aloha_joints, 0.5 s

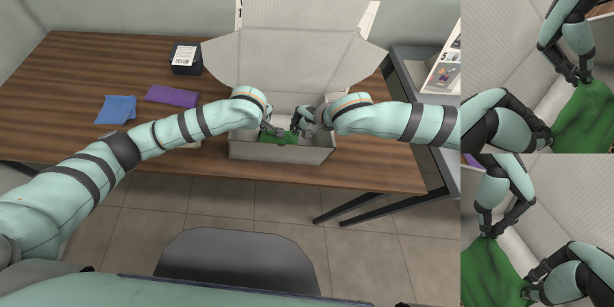R joints 69 64 -79 116 57 -57 85, 489 -147 78, -4 12 -99, 95 30 0, 0, tips 14 32 106, 20 44 106, 2 41 107. L joints 56 19 -54 98 53 -94 87, 488 -56 78, -4 -11 -99, -95 30 0, 0, tips 15 -31 105, 17 -40 105, 6 -39 106. Torso joints 240. Base. Head 6 54. Camera 130 6 566, 47 6 -88, 10 -100 -1
[0.980, 0.334, -0.944, 1.716, 0.923, -1.645, 1.516, 0.00, 0.015, -0.031, 0.105, 0.017, -0.040, 0.105, 0.006, -0.039, 0.106, 1.201, 1.117, -1.379, 2.023, 0.991, -0.992, 1.492, 0.00, 0.014, 0.032, 0.106, 0.020, 0.044, 0.106, 0.002, 0.041, 0.107, 0.240, 0.000, 0.000, 0.000, 0.098, 0.949]

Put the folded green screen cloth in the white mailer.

[0.992, 0.315, -0.958, 1.558, 0.863, -1.477, 1.403, 0.00, 0.015, -0.050, 0.097, 0.016, -0.028, 0.099, 0.005, -0.032, 0.102, 1.202, 1.041, -1.417, 1.861, 0.965, -0.891, 1.418, 0.00, 0.014, 0.053, 0.097, 0.017, 0.031, 0.101, 0.004, 0.033, 0.102, 0.240, 0.000, 0.000, 0.000, 0.099, 0.948]
